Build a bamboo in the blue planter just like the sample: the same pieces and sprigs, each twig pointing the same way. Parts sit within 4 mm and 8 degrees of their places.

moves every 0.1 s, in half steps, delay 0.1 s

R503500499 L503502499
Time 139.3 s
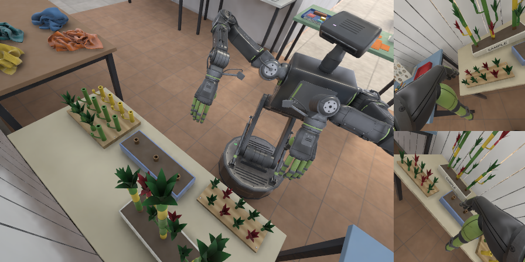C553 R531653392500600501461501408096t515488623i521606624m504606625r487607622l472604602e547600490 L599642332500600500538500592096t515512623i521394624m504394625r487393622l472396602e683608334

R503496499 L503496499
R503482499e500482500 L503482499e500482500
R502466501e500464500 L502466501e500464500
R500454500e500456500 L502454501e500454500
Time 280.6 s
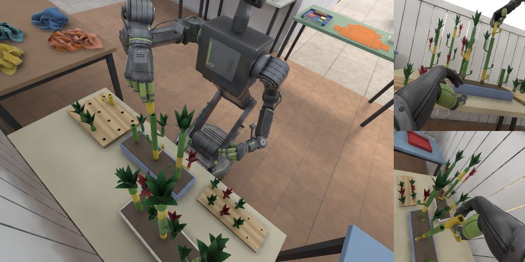C553 R478606359500600495509495400017t515530624i524562626m506561625r490543556l478542551e451609437 L559701373406534503523555580028t514475625i524432625m506431625r490459566l479460559e631672454

R505514506
R501514502
R500514500
R498514501
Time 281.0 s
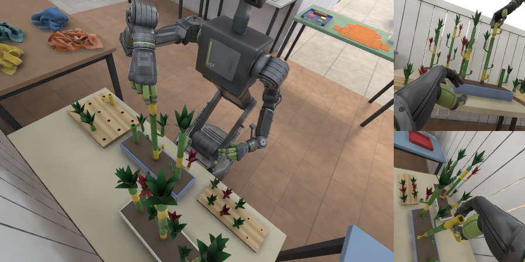C553 R479609360499600496509496400017t515530624i524562626m506561625r490543556l478542551e451611437 L559701373406534503523555580028t514475625i524432625m506431625r490459566l479460559e631672454

R498512501
R500508500
hold
hold
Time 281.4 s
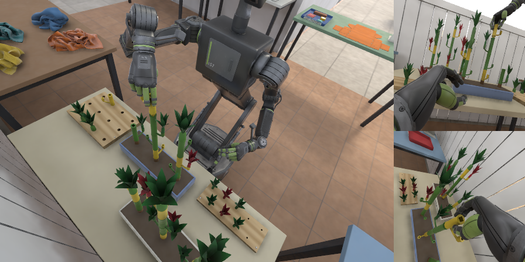C553 R479611360500600496509496400017t515530624i524562626m506561625r490543556l478542551e450612438 L559701373406534503523555580028t514475625i524432625m506431625r490459566l479460559e631672454

hold
hold
R498510501500502500500
R500516503t503512497i498491497
R500518500
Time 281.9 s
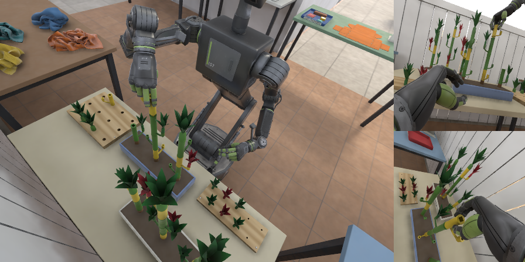C553 R479612361500600496508496400017t515530624i524562626m506561625r490543556l478542551e450613438 L559701373406534503523555580028t514475625i524432625m506431625r490459566l479460559e631672454

R500514500t502509498i499493498m500497499
R500510500t500503500i500498500m500499500
R500504500500502500500t499499500i500501500m500501500
Rt499497500i500503500m500504500
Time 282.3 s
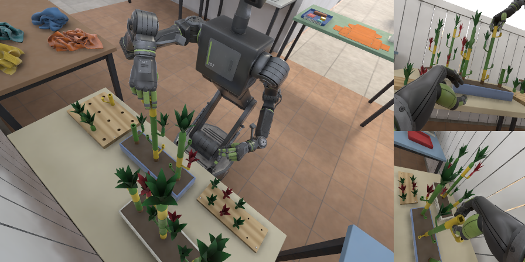C553 R479614360499600496508496400018t515529625i524563626m506561625r490543556l478542551e450615438 L559701373406534503523555580028t514475625i524432625m506431625r490459566l479460559e631672454

Rt500495500i500505500m500506500
Rt500490500i500511500m500513500r500500503l500499504
Rt500494500i500508500m500509500r500499504l500499503
Rr500498507l501498506
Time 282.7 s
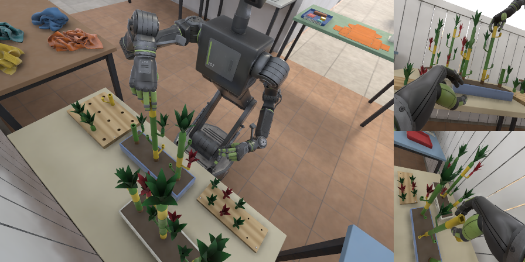C553 R479614360499600496507496400034t515522625i524571626m506570625r490542558l478541553e450615438 L559701373406534503523555580028t514475625i524432625m506431625r490459566l479460559e631672454

Rr500499504l500500503
Ri500499500r500501503l500500503
Rt500501500r500500502l500500502
Rr500500502
R498498501
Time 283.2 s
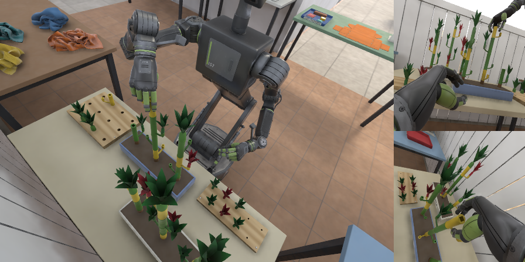C553 R479614360499600496507496400037t515520625i524573626m506573625r490541564l478540558e450615438 L559701373406534503523555580028t514475625i524432625m506431625r490459566l479460559e631672454

R500484503r500500501l500500501
R503466503r500499501
R509452511
R515448524r500499501
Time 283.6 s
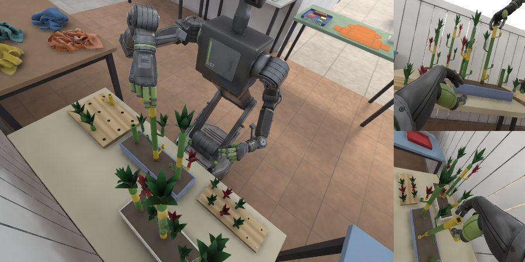C553 R479611361499600496507496400037t515521625i524573626m506573625r490541565l478540559e450612438 L559701373406534503523555580028t514475625i524432625m506431625r490459566l479460559e631672454

R510462552500498500500l501499501
R497486574e466490547
R468526577500498500500e450514574
R444560573503496500500e448544588
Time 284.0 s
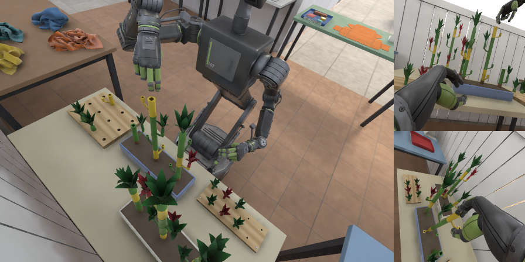C553 R480603373499600495508495400037t515521625i524573626m506573625r490540566l479539560e447608442 L559701373406534503523555580028t514475625i524432625m506431625r490459566l479460559e631672454

R433576570503494500500
R432578568502494499500
R432576568502496499500
R432578568503496500500
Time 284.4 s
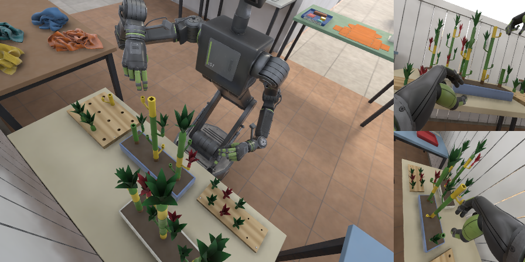C553 R466619388499600496512496401037t515521625i524573626m506573625r490540566l479539560e438619462 L559701373406534503523555580028t514475625i524432625m506431625r490459566l479460559e631672454

R435578568503494500500
R435576568
R433576567502496499500e508540603
R432576568502494499500
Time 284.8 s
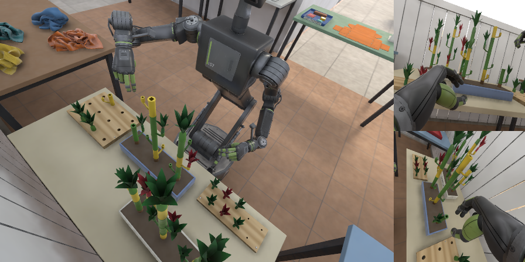C553 R451635404500600497515497401037t515521625i524573626m506573625r490540566l479539560e435630486 L559701373406534503523555580028t514475625i524432625m506431625r490459566l479460559e631672454

R432576568
R433576567501496502500
R433578567501496502500
R433576567501496502500
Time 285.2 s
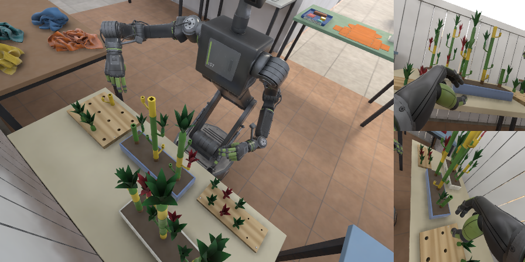C553 R437652419500600498519498402037t515521625i524573626m506573625r490540566l479539560e439634508 L559701373406534503523555580028t514475625i524432625m506431625r490459566l479460559e631672454

R435576568503496500500
R435578568503496500500
R433578567501494502500
R433576567501494502500
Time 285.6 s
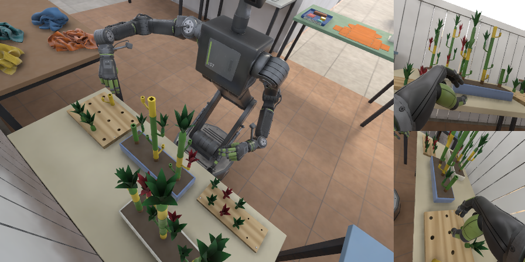C553 R424667432500600499522499402037t515521625i524573626m506573625r490540566l479539560e444631523 L559701373406534503523555580028t514475625i524432625m506431625r490459566l479460559e631672454

R435574565
R436574564503496500500
R447566555
R461558541501498502500
